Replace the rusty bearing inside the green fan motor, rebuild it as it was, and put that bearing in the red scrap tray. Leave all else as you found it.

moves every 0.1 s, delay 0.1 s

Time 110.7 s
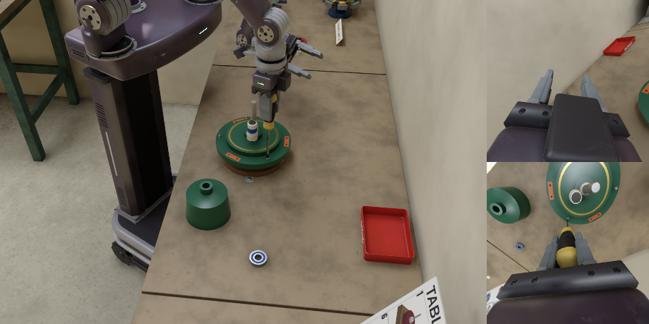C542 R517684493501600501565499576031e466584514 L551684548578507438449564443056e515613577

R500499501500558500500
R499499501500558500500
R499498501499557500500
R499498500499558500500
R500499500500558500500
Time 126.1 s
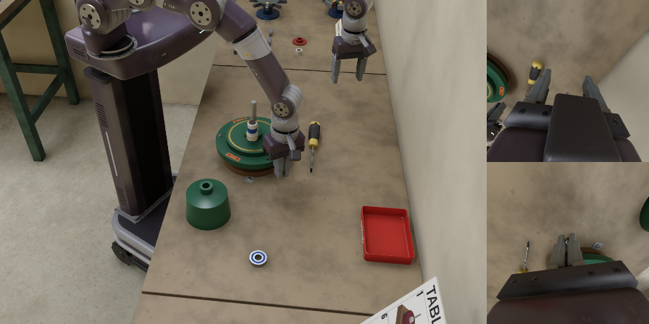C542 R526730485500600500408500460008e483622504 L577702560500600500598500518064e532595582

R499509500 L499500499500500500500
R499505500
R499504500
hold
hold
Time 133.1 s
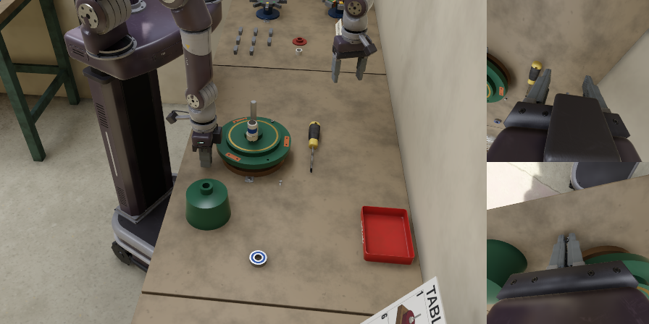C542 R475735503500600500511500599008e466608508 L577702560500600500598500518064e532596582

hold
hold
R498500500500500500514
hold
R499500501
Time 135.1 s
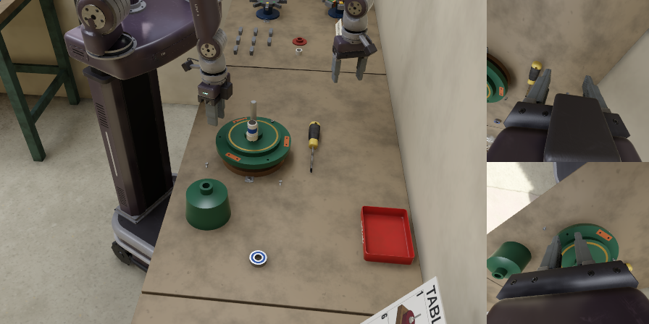C542 R485709524500600499552501585028e465585528 L577702560500600500598500518064e532596582

R522499532501530500500
R527500528501535499500
R533500525501541499500
R539499518501544499500
R541500511500546499500
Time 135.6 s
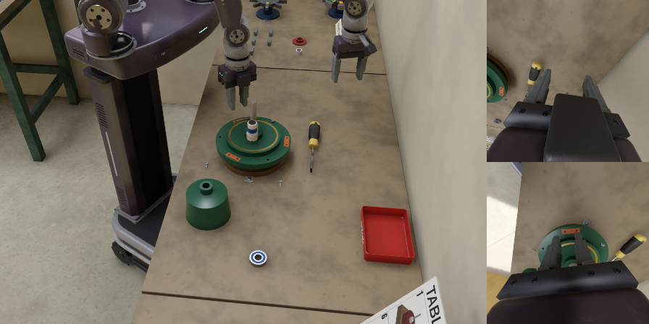C542 R501709539500600500595500532028e472589538 L577702560500600500598500518064e532596582

R538500502500547500500
R534500494500547499500
R530500489500546499500
R527502487500542499500
R518511490500527499500
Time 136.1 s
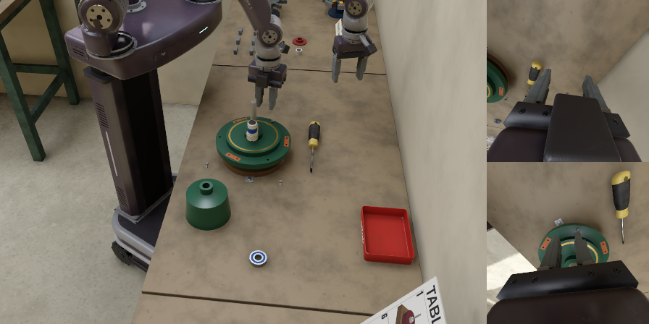C542 R520710536499600500586501449028e479596536 L577702560500600500598500518064e532596582

R508519495500512499500
R502514499
hold
hold
hold
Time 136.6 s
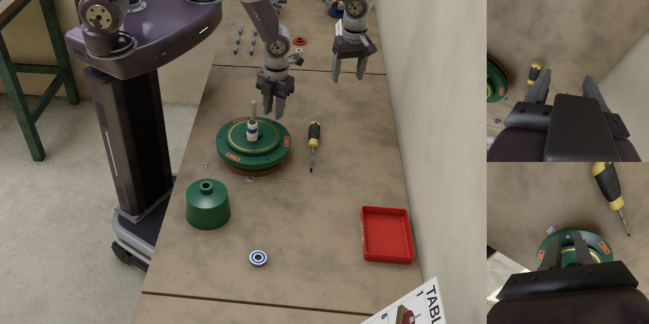C542 R522715535500600500580500441028e482601535 L577702560500600500598500518064e532596582

hold
hold
R498506499500500500492
R497512499
R498513500
R499510500
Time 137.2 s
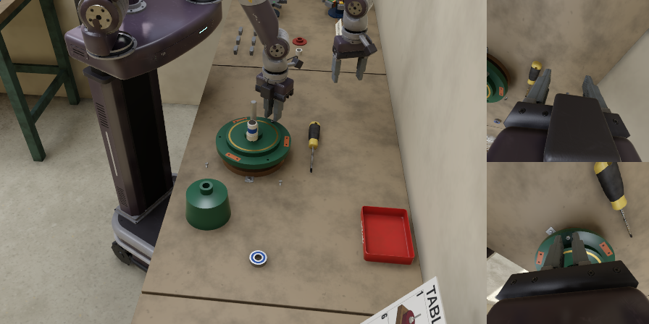C542 R522719535500600500580500441020e483604535 L577702560500600500598500518064e532596582

R498506500
R498501500500500499480
hold
R499499500
hold
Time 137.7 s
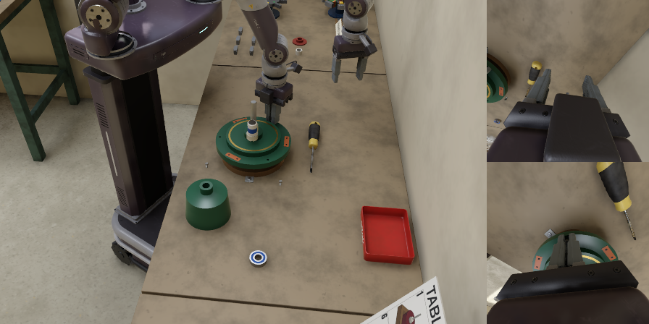C542 R522721535500600500580500441008e484605535 L577702560500600500598500518064e532596582

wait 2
R499493500
R499486501
R501484507
R503487515
R506497524
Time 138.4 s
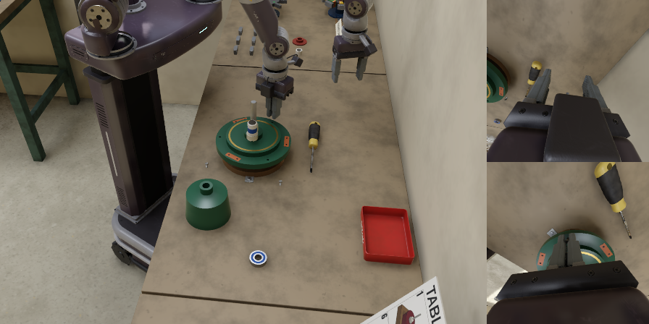C542 R523716538501600500580500441008e482602537 L577702560500600500598500518064e532596582

R508510529
R506525520500500500500
R502533507
R499532500
R498526499
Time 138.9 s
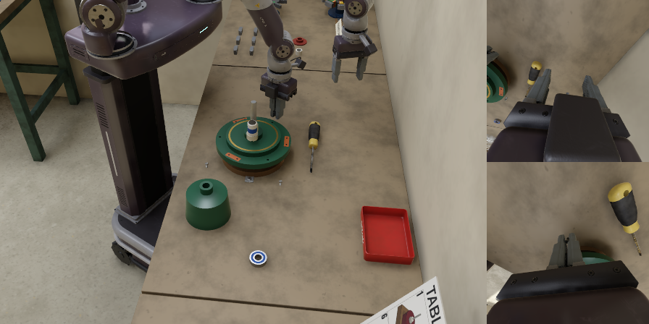C542 R525728546500600500580500441008e487613543 L577702560500600500598500518064e532596582

R498516499
R498509500
R499505500
R499504499
hold
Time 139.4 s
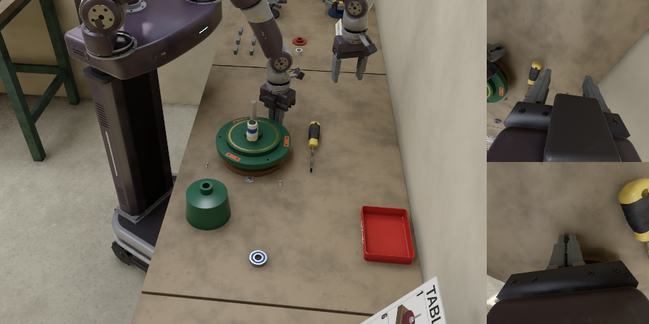C542 R525734546500600500580500441008e488618543 L577702560500600500598500518064e532596582

hold
hold
R499500500500500500514
hold
hold
hold
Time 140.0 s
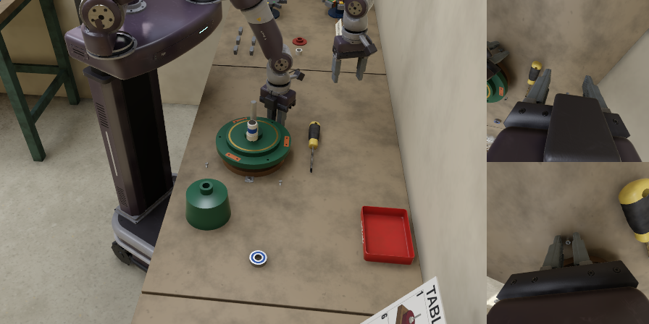C542 R526735546500600500580500441022e488619543 L577702560500600500598500518064e532596582

R498499500
hold
R499494500500500500514
R499484500
R499473500
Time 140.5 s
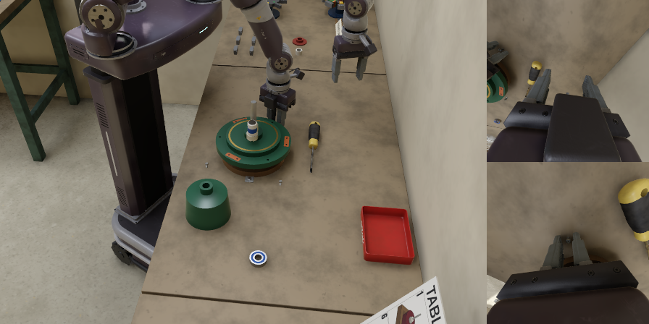C542 R525732546500600500580500441036e487616543 L577702560500600500598500518064e532596582

R499463500
R498455498
R496451494
R492450488
R487452481
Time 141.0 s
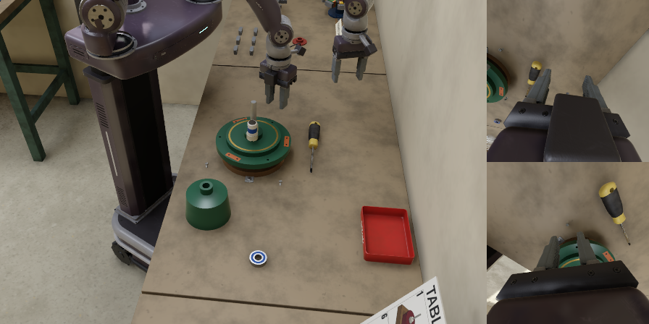C542 R524708544501600500580499441036e480597541 L577702560500600500598500518064e532596582

R485455477
R485456475
R483460472
R479467466
R477479463
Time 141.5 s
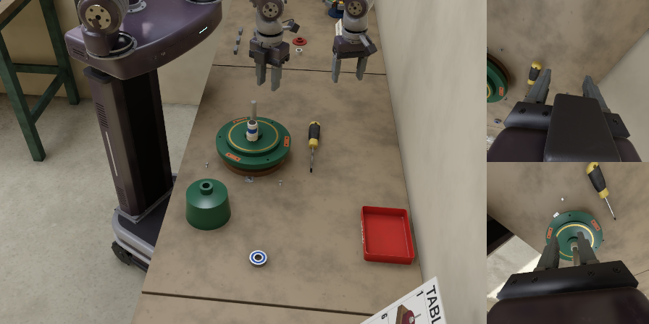C542 R515686529501600500580499441036e466580532 L577702560500600500598500518064e532596582

R476490461500501501500
R480501468
R488510481
R494512492
hold
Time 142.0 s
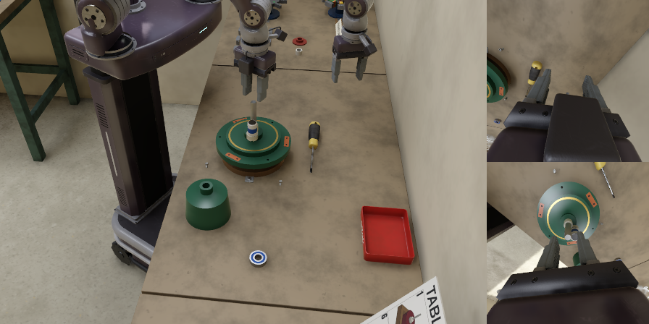C542 R508688515500600501580500440036e463578525 L577702560500600500598500518064e532596582

hold
hold
hold
hold
R499508500
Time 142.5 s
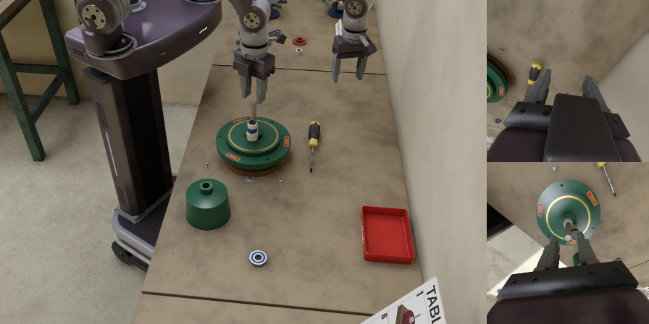C542 R507688515500600500580500440036e463578525 L577702560500600500598500518064e532596582

R499517500
R499520500
R499519500
R499516500
R499513500
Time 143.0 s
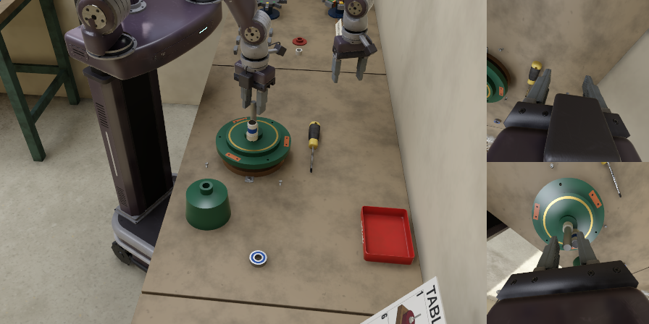C542 R508698515500600500580500440036e468584524 L577702560500600500598500518064e532596582

R498508500
R498502501500500499464
hold
R499499500
hold
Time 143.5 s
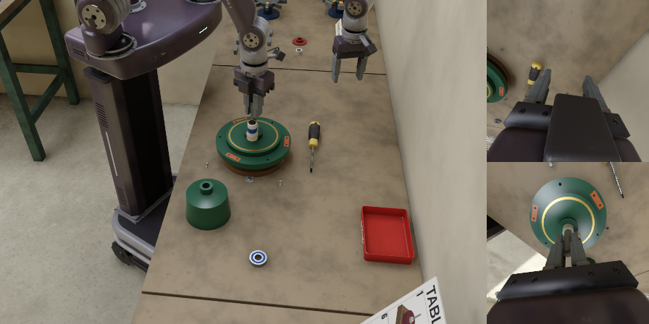C542 R508700515500600500580500440017e469585524 L577702560500600500598500518064e532596582

hold
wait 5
R499495500 L489500494500516500490
R499490500 L479501487500532500500
R499484500 L476500485500537500500
R499479500 L475500486500537500500
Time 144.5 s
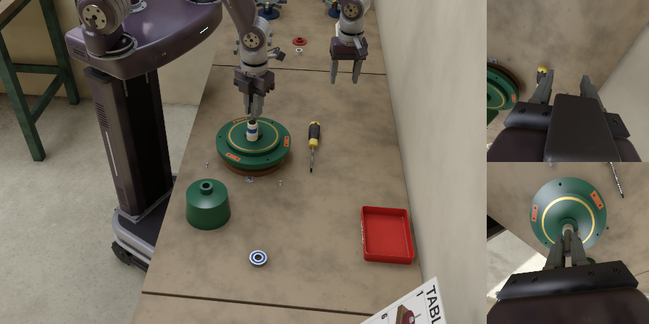C542 R508699515500600501580500440017e468584524 L572703556500600500599500488054e529594579

R499475500 L474501486500538500500
R500466500 L475501486499538500500
R500464501 L476501486499537500500
R500468501 L476501486500537500500
R499471500 L475502486500538500500
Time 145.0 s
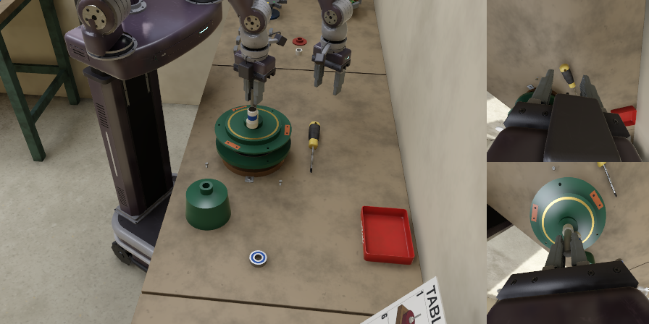C542 R507686515500600501580500440017e461577526 L559704548500600500567500426054e522592573

R500470499 L476502486500538501500
R498471497 L476502486500537501500
R495475493 L476501486500536500500
R489483483 L476501486499537500500
R485490474 L476501486500537501500
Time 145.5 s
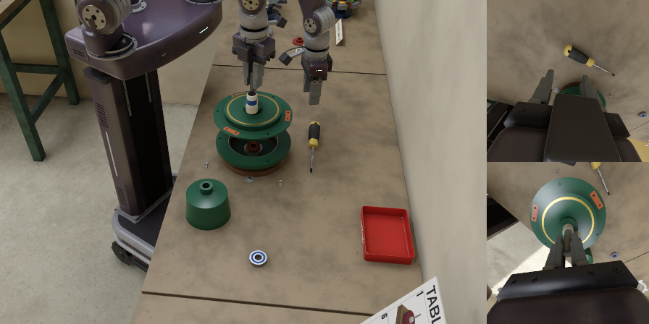C542 R506675513500600501580500440017e455571525 L547705539501600501502501400054e516591567

R482495469 L476502486500537500500
R482495468 L476502486500538500500
R481495469 L476501487500538501500
R481495470 L476501487500537501500
R481495470 L476501487499537500500
